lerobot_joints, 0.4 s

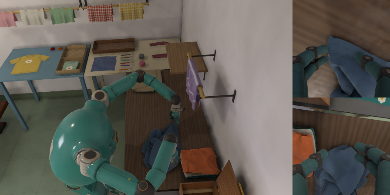R joints 105 63 -71 107 96 -90 -123, 482 -152 929, 0 0 -100, -98 -19 0, 50, tips 0 -34 146, 12 33 147, -12 33 147. L joints 105 65 -95 84 -81 70 -29, 567 268 821, 0 1 -100, 35 -94 -1, 50, tips 0 34 145, 12 -33 147, -12 -33 147. Torso joints 419. Base. Camera 376 -932 2170, 0 74 -67, 100 -4 -5
{"right_j1.pos": 105.0, "right_j2.pos": 62.9, "right_j3.pos": -71.4, "right_j4.pos": 106.7, "right_j5.pos": 96.4, "right_j6.pos": -90.1, "right_j7.pos": -123.3, "right_grip.pos": 40, "right_thumb_x.pos": 0.0, "right_thumb_y.pos": -34.3, "right_thumb_z.pos": 145.5, "right_index_x.pos": 11.5, "right_index_y.pos": 32.6, "right_index_z.pos": 146.8, "right_middle_x.pos": -11.5, "right_middle_y.pos": 33.0, "right_middle_z.pos": 146.6, "left_j1.pos": 105.4, "left_j2.pos": 64.8, "left_j3.pos": -94.9, "left_j4.pos": 84.4, "left_j5.pos": -80.9, "left_j6.pos": 70.4, "left_j7.pos": -29.0, "left_grip.pos": 40, "left_thumb_x.pos": 0.0, "left_thumb_y.pos": 34.2, "left_thumb_z.pos": 145.3, "left_index_x.pos": 11.5, "left_index_y.pos": -32.7, "left_index_z.pos": 146.6, "left_middle_x.pos": -11.5, "left_middle_y.pos": -33.3, "left_middle_z.pos": 146.8, "t1.pos": 419.1, "forward.pos": 0.0, "left.pos": 0.0, "turn_left.pos": 0.0}

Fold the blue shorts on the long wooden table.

{"right_j1.pos": 105.0, "right_j2.pos": 62.9, "right_j3.pos": -71.4, "right_j4.pos": 106.7, "right_j5.pos": 96.4, "right_j6.pos": -90.1, "right_j7.pos": -123.4, "right_grip.pos": 40, "right_thumb_x.pos": 0.0, "right_thumb_y.pos": -34.8, "right_thumb_z.pos": 145.0, "right_index_x.pos": 11.5, "right_index_y.pos": 32.8, "right_index_z.pos": 146.8, "right_middle_x.pos": -11.5, "right_middle_y.pos": 33.7, "right_middle_z.pos": 146.3, "left_j1.pos": 104.5, "left_j2.pos": 63.9, "left_j3.pos": -94.3, "left_j4.pos": 84.4, "left_j5.pos": -82.3, "left_j6.pos": 70.4, "left_j7.pos": -41.5, "left_grip.pos": 40, "left_thumb_x.pos": 0.0, "left_thumb_y.pos": 34.3, "left_thumb_z.pos": 145.7, "left_index_x.pos": 11.5, "left_index_y.pos": -32.5, "left_index_z.pos": 147.0, "left_middle_x.pos": -11.5, "left_middle_y.pos": -33.0, "left_middle_z.pos": 146.8, "t1.pos": 419.1, "forward.pos": 0.0, "left.pos": 0.0, "turn_left.pos": 0.0}
